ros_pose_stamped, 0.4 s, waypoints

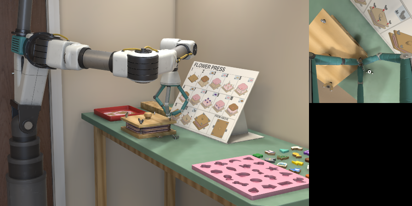R 524 -278 55, 0 0 -100, 32 -95 0, 10, tips 0 -11 167, 11 6 167, -9 5 167. Base. Camera -489 -1997 518, 47 86 -19, 88 -48 0
pose: {position: {x: 0.5239, y: -0.2777, z: 0.0554}, orientation: {x: 0.987, y: 0.163, z: 0.001, w: 0.000}}
gripper: {position: 0.0096}
thumb: {thumb_x: 0.0000, thumb_y: -0.0112, thumb_z: 0.1666}
index: {index_x: 0.0107, index_y: 0.0062, index_z: 0.1674}
middle: {middle_x: -0.0089, middle_y: 0.0048, middle_z: 0.1672}
base: {forward: 0.0000, left: 0.0000, turn_left: 0.000}

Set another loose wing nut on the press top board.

pose: {position: {x: 0.5233, y: -0.2777, z: 0.0388}, orientation: {x: 0.987, y: 0.163, z: 0.001, w: 0.000}}
gripper: {position: 0.0000}
thumb: {thumb_x: 0.0000, thumb_y: -0.0084, thumb_z: 0.1654}
index: {index_x: 0.0062, index_y: 0.0036, index_z: 0.1651}
middle: {middle_x: -0.0056, middle_y: 0.0032, middle_z: 0.1653}
base: {forward: -0.0001, left: 0.0005, turn_left: 0.000}
